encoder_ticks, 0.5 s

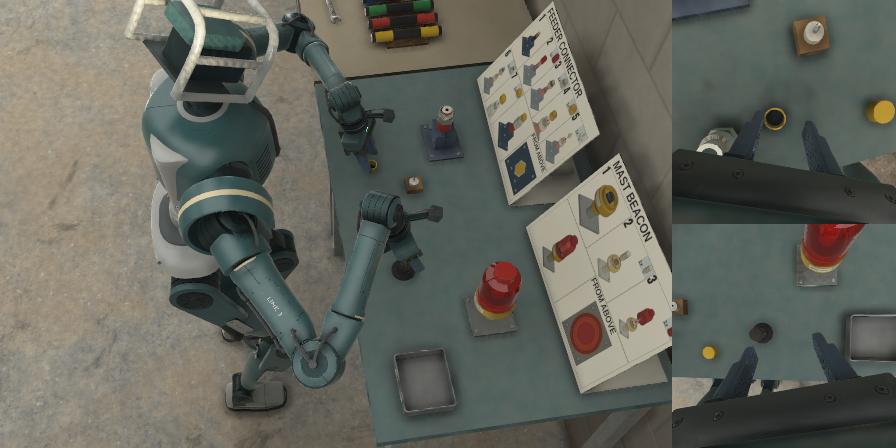R joints 56 62 -38 130 -105 102 43, 409 -256 205, 35 7 -94, 22 -98 1, 67. L joints 50 42 -67 128 -130 90 51, 386 110 51, 28 -15 -95, -42 -91 2, 47. Torso joints 416. Base. Camera 156 -1032 1564, 7 54 -84, 99 -13 -1
2686,2749,1619,3523,859,3212,2537,67,2622,2526,1285,3499,568,3073,2623,47,416,0,0,2048

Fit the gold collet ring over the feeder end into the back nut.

2686,2749,1619,3524,858,3212,2537,67,2592,2539,1268,3465,533,3024,2596,47,416,0,0,2048
